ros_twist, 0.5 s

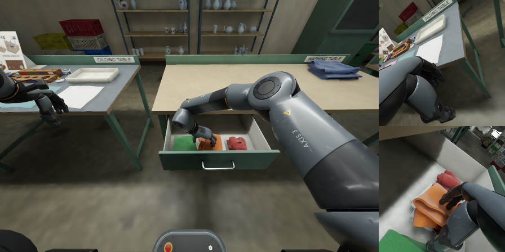R 568 -75 683, 9 -2 -100, 0 -100 2, 76, tips 17 1 124, 28 93 125, 6 93 125, -17 93 121. L 480 469 940, 0 1 -100, -90 -44 -1, 54, tips 17 -11 124, 27 -82 125, 6 -82 125, -16 -82 121. Base. Head 0 45. Camera 131 0 1236, 71 0 -71, 0 -100 0

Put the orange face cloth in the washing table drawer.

right_twist: {linear: {x: -0.001, y: 0.014, z: 0.002}, angular: {x: 0.02, y: 0.00, z: 0.00}}
right_gripper: {position: 0.076}
right_thumb: {thumb_x: 0.000, thumb_y: 0.000, thumb_z: 0.000}
right_index: {index_x: 0.000, index_y: 0.000, index_z: 0.000}
right_middle: {middle_x: 0.000, middle_y: 0.000, middle_z: 0.000}
right_ring: {ring_x: 0.000, ring_y: 0.000, ring_z: 0.000}
left_twist: {linear: {x: 0.000, y: 0.000, z: 0.000}, angular: {x: 0.00, y: 0.00, z: 0.00}}
left_gripper: {position: 0.054}
left_thumb: {thumb_x: 0.000, thumb_y: 0.000, thumb_z: 0.000}
left_index: {index_x: 0.000, index_y: 0.000, index_z: 0.000}
left_middle: {middle_x: 0.000, middle_y: 0.000, middle_z: 0.000}
left_ring: {ring_x: 0.000, ring_y: 0.000, ring_z: 0.000}
cmd_vel: {linear: {x: 0.000, y: 0.000}, angular: {z: 0.000}}
head: {pan: 0.00, tilt: 0.00}
